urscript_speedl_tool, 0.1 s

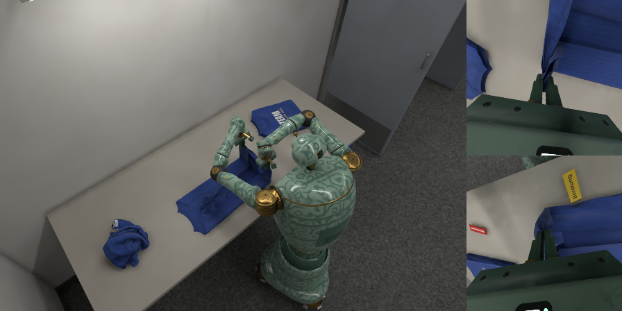R 157 1391 1045, 13 99 10, -76 17 -63, 5. L 20 1395 1212, 13 99 11, -76 17 -63, 8. Base. Camera 2342, -2 77 63, 100 3 0

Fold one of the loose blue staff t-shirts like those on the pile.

speedl(in_tool([0.000, 0.000, 0.000, 0.00, 0.00, 0.00]), a=5) # right
rq_move(255) # right
speedl(in_tool([0.000, 0.000, 0.000, 0.00, 0.00, 0.00]), a=5) # left
rq_move(241) # left
set_base([-0.042, 0.187, 0.01])
